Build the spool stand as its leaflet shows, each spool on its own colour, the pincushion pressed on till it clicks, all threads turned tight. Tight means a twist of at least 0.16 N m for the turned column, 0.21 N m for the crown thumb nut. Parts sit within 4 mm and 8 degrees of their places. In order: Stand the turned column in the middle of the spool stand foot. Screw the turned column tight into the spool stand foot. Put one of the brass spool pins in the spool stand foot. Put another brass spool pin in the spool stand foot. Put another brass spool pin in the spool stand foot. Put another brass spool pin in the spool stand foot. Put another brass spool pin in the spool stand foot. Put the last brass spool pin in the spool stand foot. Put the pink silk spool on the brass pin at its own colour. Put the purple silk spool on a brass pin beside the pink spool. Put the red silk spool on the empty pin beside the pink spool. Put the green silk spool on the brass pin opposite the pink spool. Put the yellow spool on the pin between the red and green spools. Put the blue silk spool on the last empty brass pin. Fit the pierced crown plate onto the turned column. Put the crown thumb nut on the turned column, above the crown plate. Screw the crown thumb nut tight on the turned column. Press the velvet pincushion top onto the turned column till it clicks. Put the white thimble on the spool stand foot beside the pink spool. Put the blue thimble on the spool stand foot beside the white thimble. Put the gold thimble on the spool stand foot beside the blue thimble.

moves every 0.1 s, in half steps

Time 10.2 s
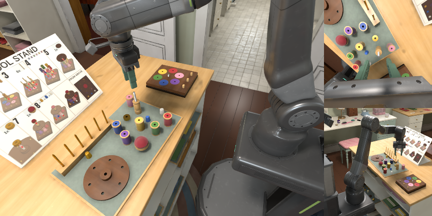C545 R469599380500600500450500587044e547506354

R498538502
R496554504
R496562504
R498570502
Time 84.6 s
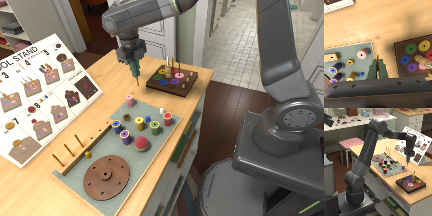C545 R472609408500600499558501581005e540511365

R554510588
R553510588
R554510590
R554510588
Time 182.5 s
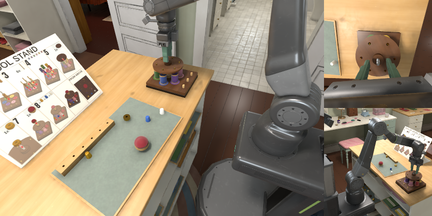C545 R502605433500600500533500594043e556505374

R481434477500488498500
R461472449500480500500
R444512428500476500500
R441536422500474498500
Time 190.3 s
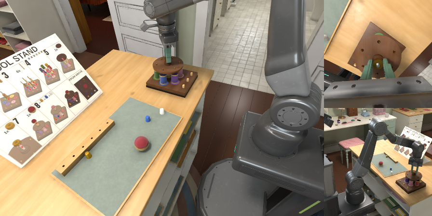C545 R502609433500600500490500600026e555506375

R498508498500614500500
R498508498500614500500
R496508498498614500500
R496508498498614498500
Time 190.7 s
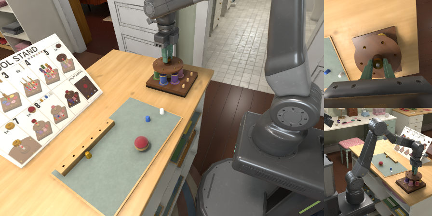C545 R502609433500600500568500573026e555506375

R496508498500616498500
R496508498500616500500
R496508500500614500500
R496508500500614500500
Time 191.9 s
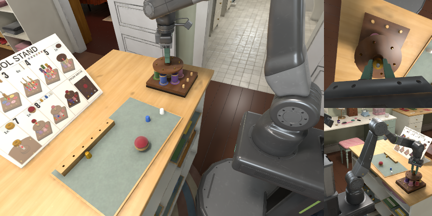C545 R502610433500600500484500401025e555506375

R496506500500566500500
R496506500500524500500
hold
R496506500500502500500
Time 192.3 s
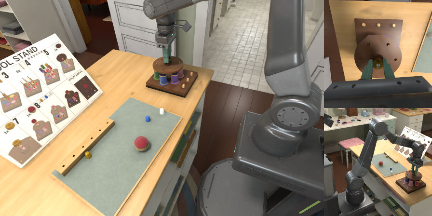C545 R502610433500600500465500406025e554506375

hold
hold
R498506500500500500510
hold
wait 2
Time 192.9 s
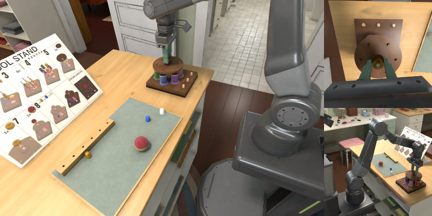C545 R502610433500600500464500407035e554506375

R496504498500492500500
R496500498500452500500
R498498498500410500500
R498500500500392500500
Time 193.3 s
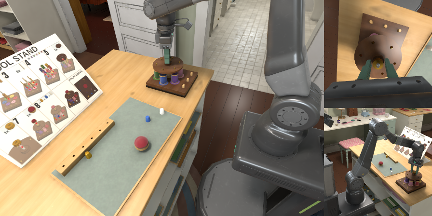C545 R502610433500600500498500400035e555506375

R498502500500390500500
R496502500500388500500
R496502498500388500500
R496502498500388500500
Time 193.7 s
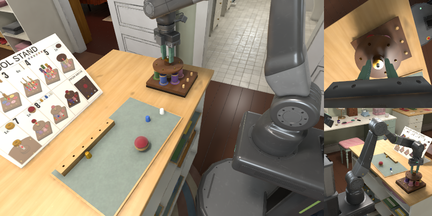C545 R502609433500600500573500432035e555506375

R498504500500388500500
R498504500500388500500
R496504500500388500500
R496502500500388500500
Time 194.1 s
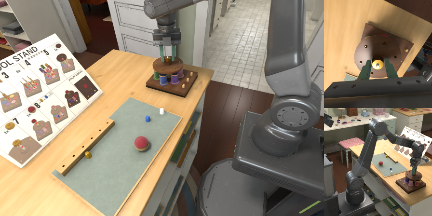C545 R502609433500600500600500510035e555506375

R496502500500388498500
R498502498500388498500
R498504498500386500500
R498504500500388500500
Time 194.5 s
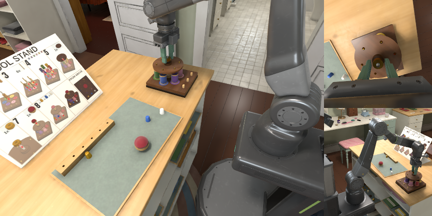C545 R502609433500600500558500581035e555506375

R496504500500388500500
R496502500500388500500
R496502500500388500500
R498502500500388500500
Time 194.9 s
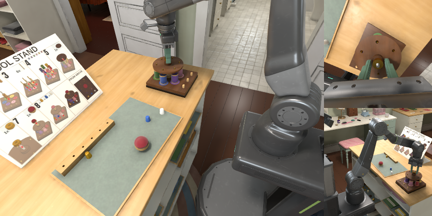C545 R502609433500600500478500598035e555506375

R498504498500388500500
R496504498500388500500
R496502500500388500500
R496502500500388500500
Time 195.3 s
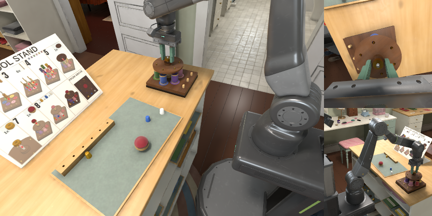C545 R502609433500600499412500548035e555506375

R498502500500388500500
R498504500500388500500
R496504500500396500486
R496504498500434500500
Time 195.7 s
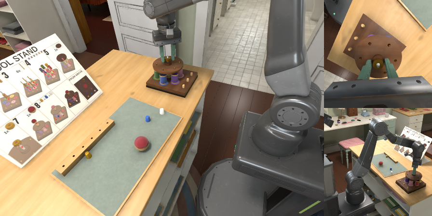C545 R502609433500600500405500469035e555506375

R496502498500476500500
hold
hold
hold
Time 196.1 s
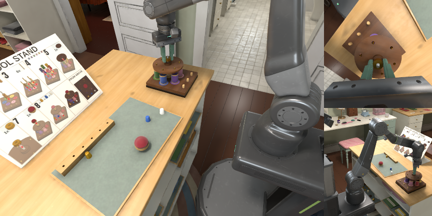C545 R502609433500600500409500459026e555506375

R498502500500548500500
R498502500500594500500
R496502500500610500500
R496502500500612498500
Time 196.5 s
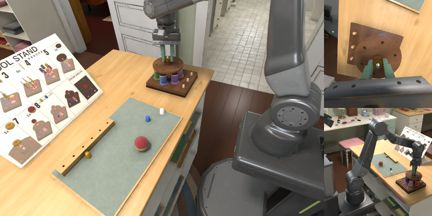C545 R502610433500600499403500523026e555506375

R498502500500612498500
R498502500500612498500
R498502500500612498500
R498502500500612498500
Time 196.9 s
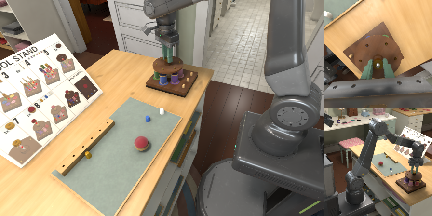C545 R502610433500600500453500588026e555506375

R498502500500612498500
R498502500500612498500
R498502500500612498500
R498502498500614500500
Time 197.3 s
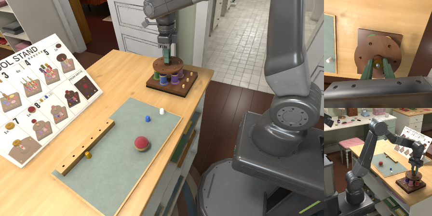C545 R502610433500600500535500594026e555506375

R498502498500614500500
R498502498500612498500
R498502498500612498500
R498502498500612500500
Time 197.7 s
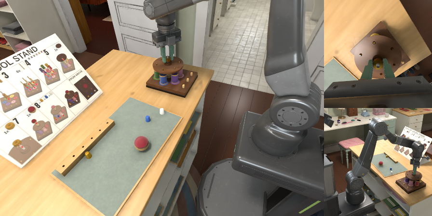C545 R502610433500600500593500536026e555506375

R498502498500612500500
R498502498500612500500
R498502498500612500500
R496502498498612500500
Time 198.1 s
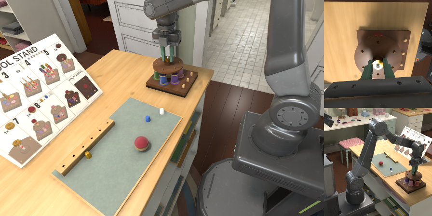C545 R502610433500600500589500454026e555506375

R496502498498612500500
R496502498500612500500
R496502498500612500500
R496502500500614500500
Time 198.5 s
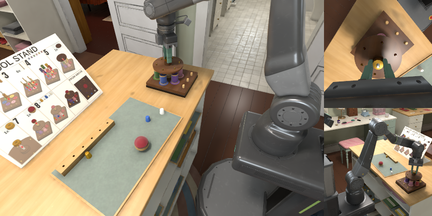C545 R502610433500600500525500403026e555506375

R496502500500614500500
R496502500500604500500
R496502500500564500500
R496502500500524500500
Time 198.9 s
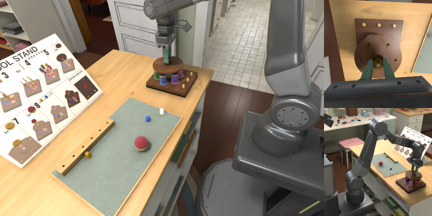C545 R502610433500600500465500406026e555506375

hold
hold
R496502500500500500510
hold
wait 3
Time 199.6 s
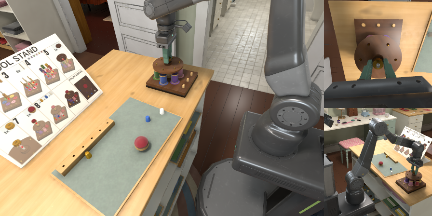C545 R502610433500600500464500407036e555506375

hold
R498504498500492500500
R498504498500452500500
R498502498500410498500
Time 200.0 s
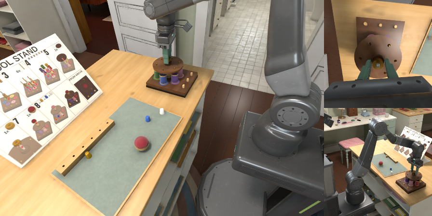C545 R502610433500600500479500402036e555506375

R498502500500392498500
R496504500500388500500
R496504500500388500500
R498502500500388500500
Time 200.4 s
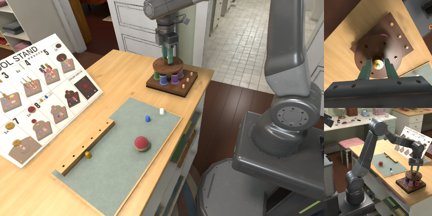C545 R502610433500600500558500418036e555506375

R498502500500388500500
R498502500500388500500
R496504498500388500500
R496504498500388498500
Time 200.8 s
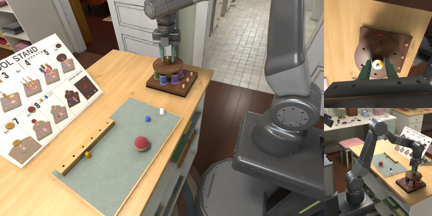C545 R502610433499600500599501489036e555506375

R496504500500388498500
R496502500500388500500
R498502500500388500500
R498502500500388500500
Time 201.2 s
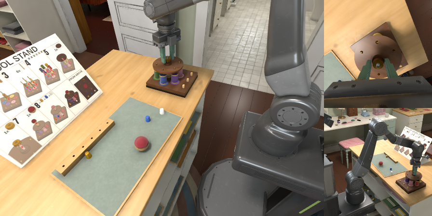C545 R502610433500600500574500567036e555506375

R496504500500388498500
R496504498500388498500
R496502498500388500500
R498502500500388500500
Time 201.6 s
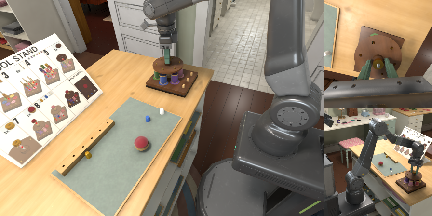C545 R502610433500600500499500600036e555506375

R498502500500388500500
R496504500500388500500
R496502500500388500500
R498502500500388500500
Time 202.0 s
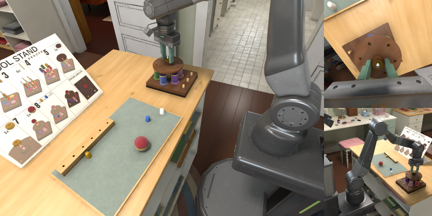C545 R502610433500600500425500566036e555506375

R498502498500388500500
R496504498500388500500
R496504500500388500500
R496502500500394500486
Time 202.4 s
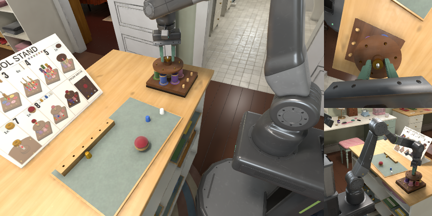C545 R502610433500600500401500487036e555506375

R498502500500434500500
hold
R498504500500496500500
hold
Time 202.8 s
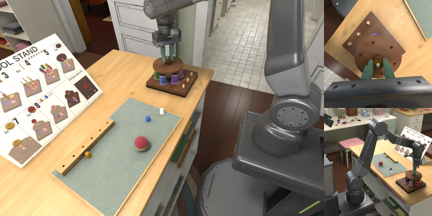C545 R502610433500600500409500459026e555506375

hold
R496504500500548498500
R496504500500596498500
R498504500500612500500
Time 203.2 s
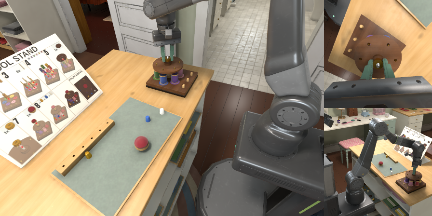C545 R502610433500600499400500492026e554506375

R498504500502612500500
R496504500500612498500
R496504500500612498500
R498504500500612498500
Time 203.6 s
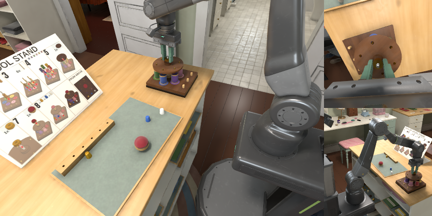C545 R502610433500600500428500569026e554506375

R498504500500612500500
R498504500500612500500
R498504500500612498500
R498504498500612498500
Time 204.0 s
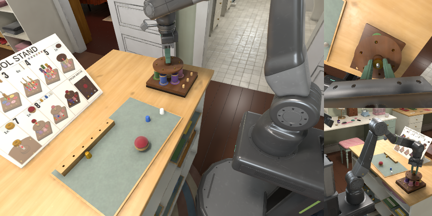C545 R502610433500600500504500600026e555506375

R498504498500612500500
R498504500500612500500
R498504500500612498500
R498504500500612498500
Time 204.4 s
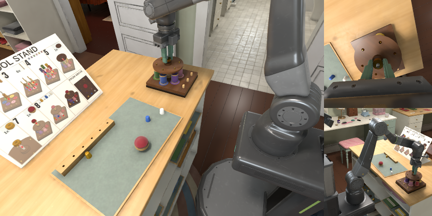C545 R502610433500600500577500564026e555506375

R498504500500614500500
R498504500500614500500
R496504498500612500500
R496504498500612500500
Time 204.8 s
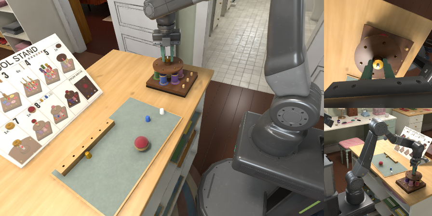C545 R502610433500600500599500484026e555506375

R496504500500612500500
R498504500500612500500
R498504500500612500500
R498504500500612500500
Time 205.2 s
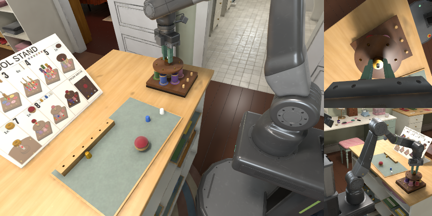C545 R502610433500600500554500416026e555506375

R496504500500612500500
R496504500500612500500
R496504498500606500500
R498504498500566500500
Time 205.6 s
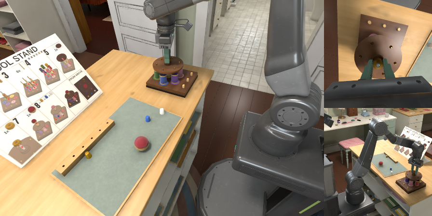C545 R502610433500600500474500403026e555506375

hold
R498504500500504500500
hold
hold
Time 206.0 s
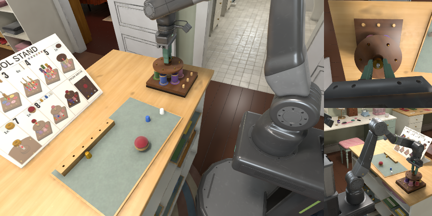C545 R502610433500600500464500407026e555506375

R496504500500500498510
hold
hold
hold
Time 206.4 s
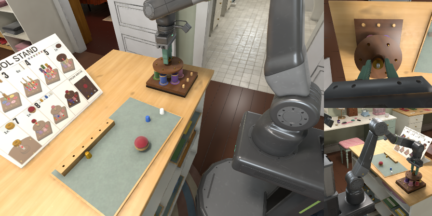C545 R502610433500600500464500407036e554506375

R498502498500492500500
R498502498500452500500
R496502500500410500500
R496502500500392500500
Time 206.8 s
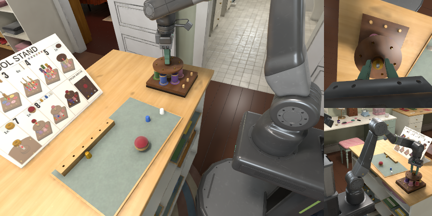C545 R502610433500600500498500400036e555506375

R496504500498388500500
R498504500498388500500
R498502500500388500500
R496502498500388500500
